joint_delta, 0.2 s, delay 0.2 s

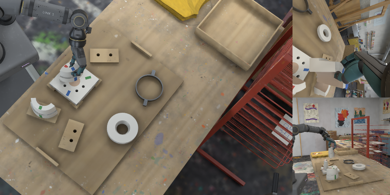R joints -72 17 -24 84 -40 82 51, 410 233 244, -5 -51 -86, 99 -12 1, 16, tips 11 26 104, 17 55 105, 3 54 105. Torso joints 509. Base. Camera 1016 -78 1847, -20 28 -94, 58 80 12

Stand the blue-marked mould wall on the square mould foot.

R515603419400589609573485t502526489i500482493m501492497 B500500500
